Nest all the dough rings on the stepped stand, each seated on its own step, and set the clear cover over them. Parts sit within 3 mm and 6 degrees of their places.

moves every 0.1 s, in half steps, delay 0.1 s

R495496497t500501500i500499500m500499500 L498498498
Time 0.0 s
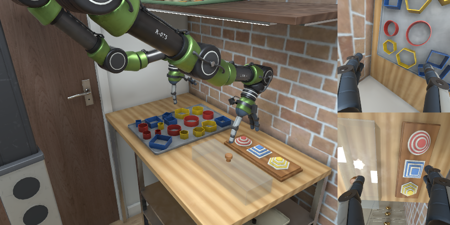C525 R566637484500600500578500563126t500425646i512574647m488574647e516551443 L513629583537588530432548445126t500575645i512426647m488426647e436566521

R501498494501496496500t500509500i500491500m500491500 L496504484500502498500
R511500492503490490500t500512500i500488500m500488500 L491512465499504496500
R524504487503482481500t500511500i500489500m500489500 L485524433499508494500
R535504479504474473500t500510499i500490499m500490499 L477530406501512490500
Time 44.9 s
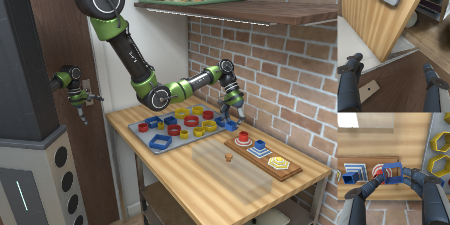C525 R564641512499600500442500582036t500473645i512525647m488526646e479592482 L394644569538580546458560432126t500575645i512426647m488426647e337600481

R603486395500514500500
R596492402500512498500
R585500412500510498500
R561512433
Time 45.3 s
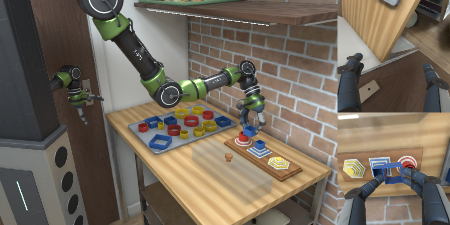C525 R580640497499600500449499586036t500473645i512525647m488526646e490588479 L394644569538580546458560432126t500575645i512426647m488426647e337600481

R536520457500504498500
R517516477
hold
hold
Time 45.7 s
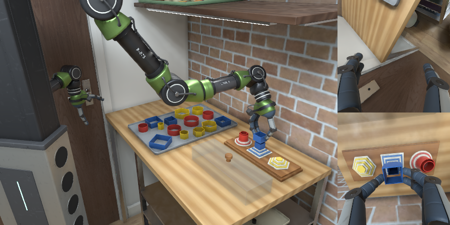C525 R586642490500600500450500587036t500473645i512525647m488526646e495585477 L394644569538580546458560432126t500575645i512426647m488426647e337600481

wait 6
R496498499
hold
hold
hold
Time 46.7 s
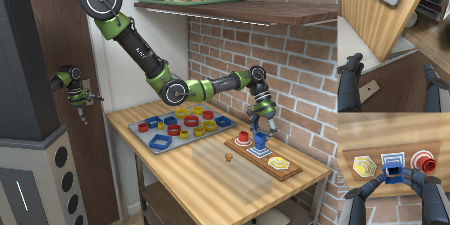C525 R586643490500600500451500587036t500473645i512525647m488526646e496585477 L394644569538580546458560432126t500575645i512426647m488426647e337600481

R498512500502502502500
R500528500502504502500
R500542500502504502500
R500546500
R498540500
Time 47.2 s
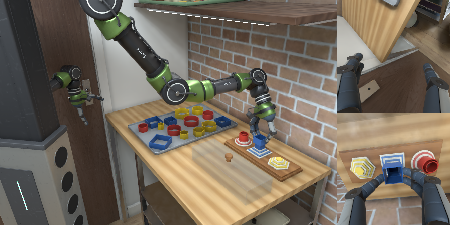C525 R586646490499600501452499588036t500473645i512525647m488526646e497584477 L394644569538580546458560432126t500575645i512426647m488426647e337600481

R496530499
R496516499
hold
hold
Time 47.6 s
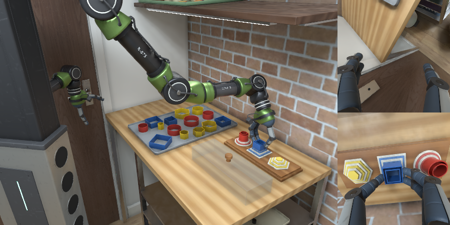C525 R586652490499600501452499588036t500473645i512525647m488526646e497583478 L394644569538580546458560432126t500575645i512426647m488426647e337600481

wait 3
R498498498
hold
hold
Rt500504499i500496499m500496499
R498496498t500499500i500499500m500499500
R498494498t500498500i500502500m500502500
R498490498t500498500i500503500m500503500
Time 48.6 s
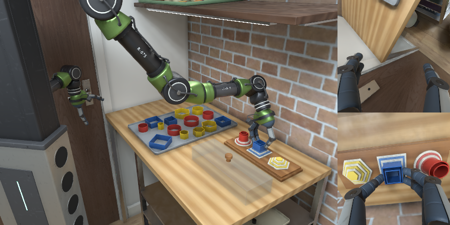C525 R586652490499600501452499588037t500472645i512525647m488526646e497583478 L394644569538580546458560432126t500575645i512426647m488426647e337600481

R496470501t500497500i500504500m500505500
R489452506t500493500i500509500m500509500
R467442527502498498500t500487500i500514500m500514500
R438446549503498495500
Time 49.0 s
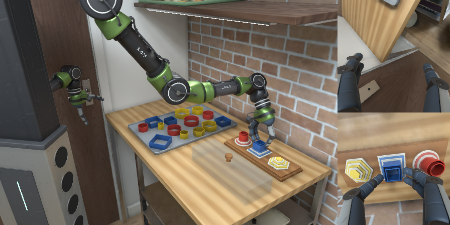C525 R586649490499600501452499588045t500468645i512530647m488530647e497584477 L394644569538580546458560432126t500575645i512426647m488426647e337600481

R413464571503498494500
R397482585503498494500
R389496590503498494500
R388504592505498493500i500501500
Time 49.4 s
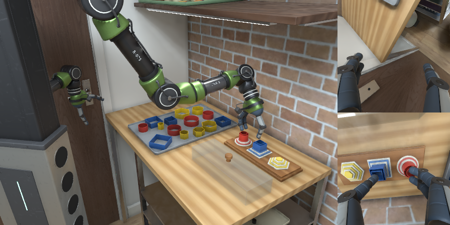C525 R575643500502600502451499587067t500457645i512541647m488542646e487589478 L394644569538580546458560432126t500575645i512426647m488426647e337600481

R388506592505498493500
R388508594505498491500
R388508594505498491500
R386508594505498491500
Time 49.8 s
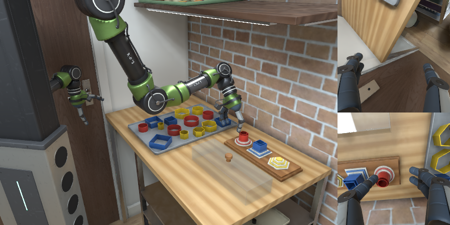C525 R559644515506600504450499587068t500457645i512542647m488542646e475594479 L394644569538580546458560432126t500575645i512426647m488426647e337600481

R386508592507496491500
R386506592507496491500
R388508592507496491500
R388508592507498493500
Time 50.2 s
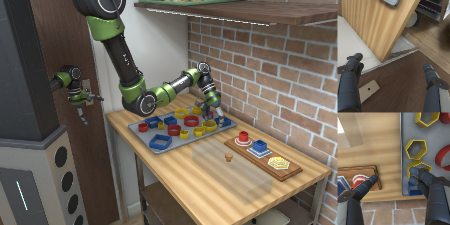C525 R541645530512599507449500586068t500457645i512542647m488542646e465596479 L394644569538580546458560432126t500575645i512426647m488426647e337600481

R388508594505498493500
R388508594505498493500
R388508594505496491500
R388508592505496491500
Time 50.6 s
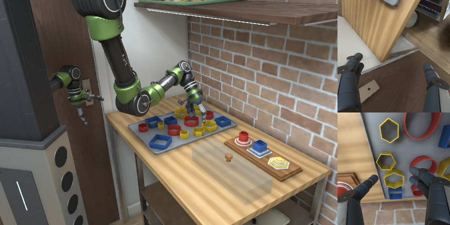C525 R524647545516598510448500585068t500457645i512542647m488542646e460597481 L394644569538580546458560432126t500575645i512426647m488426647e337600481

R388506592505498493500
R389508590505498493500
R398514583505498495500
R411522573505498495500
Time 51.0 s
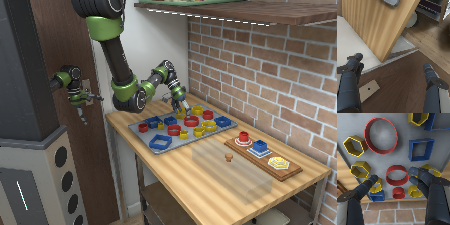C525 R507648560521597512447501585068t500457645i512542647m488542646e456596487 L394644569538580546458560432126t500575645i512426647m488426647e337600481

R436528551
R460530532
R480522515
hold
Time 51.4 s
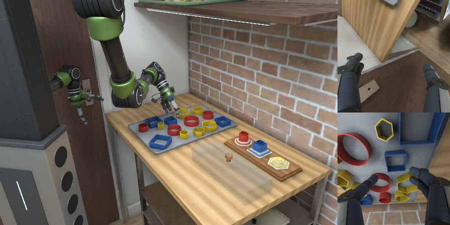C525 R496652570523596514446500584068t500457645i512542647m488542646e454594492 L394644569538580546458560432126t500575645i512426647m488426647e337600481

hold
hold
hold
hold
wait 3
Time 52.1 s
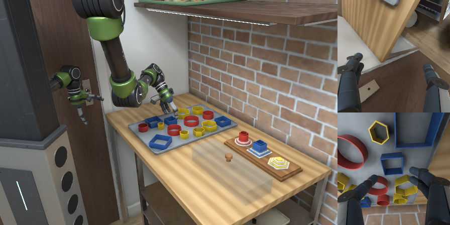C525 R495654570523596515446500584068t500457645i512542647m488542646e454594493 L394644569538580546458560432126t500575645i512426647m488426647e337600481

R502500498
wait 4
R498514498t500505500i500495500m500495500
R498530498
R498540498t500505500i500495500m500495500
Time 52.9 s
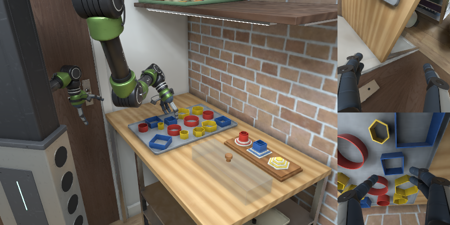C525 R495654570523596515446500584067t500458645i512541647m488541646e454594493 L394644569538580546458560432126t500575645i512426647m488426647e337600481

R497538496t500505500i500495500m500495500
R500526498t500505500i500495500m500495500
Rt500505500i500495500m500495500
Rt500505500i500495500m500495500
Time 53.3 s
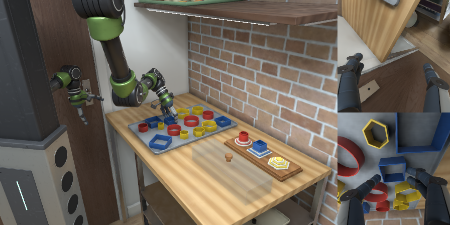C525 R495660570523596515446500584054t500464645i512535647m488535647e454594493 L394644569538580546458560432126t500575645i512426647m488426647e337600481

Rt500504500i500495500m500495500
Rt500500501i500495500m500495500
R498494498t500502500i500498500m500499500
R498474498t500506499i500497499m500497499
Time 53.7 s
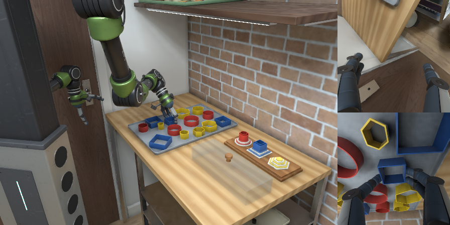C525 R495661570523596515446500584048t500466646i512531647m488531647e454594493 L394644569538580546458560432126t500575645i512426647m488426647e337600481

R503452494t500511498i500495499m500496499
R525434476t500510498m500494499
R552428452i500492499m500493499
R577442429t500509498i500492498
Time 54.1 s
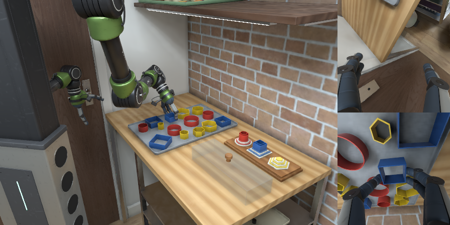C525 R497654569523596515446500584046t500468645i512531647m488531647e454594492 L394644569538580546458560432126t500575645i512426647m488426647e337600481

R597458414500502500500
R606474405
R610480402500502498500
R609484400500502498500
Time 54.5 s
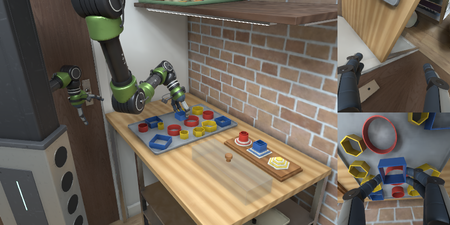C525 R511648556522596515446499584046t500469645i512531647m488531647e456597484 L394644569538580546458560432126t500575645i512426647m488426647e337600481

R609484400
R610484402500504498500
R612484402
R612484402
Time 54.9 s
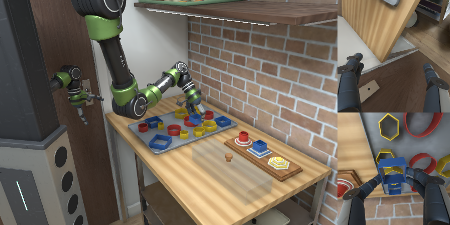C525 R529645541523596515447499585046t500469645i512531647m488531647e457598477 L394644569538580546458560432126t500575645i512426647m488426647e337600481

R611484400
R609484400500502498500
R609482400
R609482400500504498500
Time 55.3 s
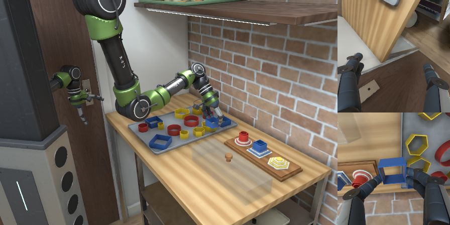C525 R546643526523596515448499586046t500469645i512531647m488531647e461598474 L394644569538580546458560432126t500575645i512426647m488426647e337600481

R609482400
R609484400
R609484400498502498500
R609484400
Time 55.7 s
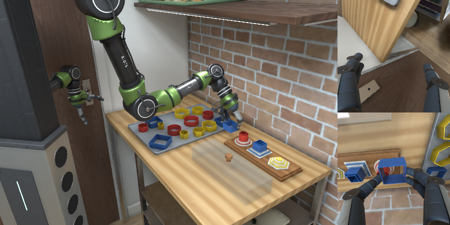C525 R564641511523596514449499586046t500469645i512531647m488531647e467597474 L394644569538580546458560432126t500575645i512426647m488426647e337600481

R608486402
R601494409500502498500
R586506422
R561518443
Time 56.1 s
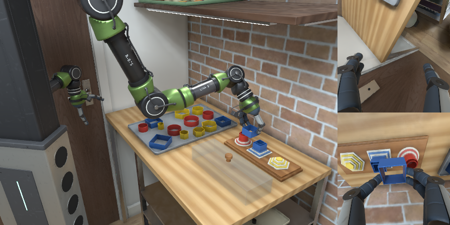C525 R581640496523596514450500587046t500469645i512531647m488531647e477594473 L394644569538580546458560432126t500575645i512426647m488426647e337600481

R537524463500502500500
R516520482
R505510491
hold
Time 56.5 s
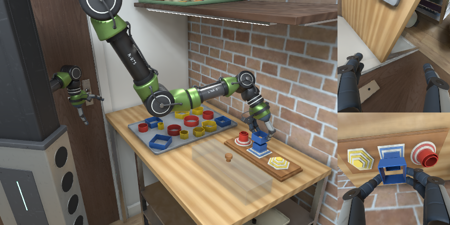C525 R587643490523596514451499587046t500469645i512531647m488531647e483592472 L394644569538580546458560432126t500575645i512426647m488426647e337600481

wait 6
R496498499
hold
hold
R498514498
R498530500
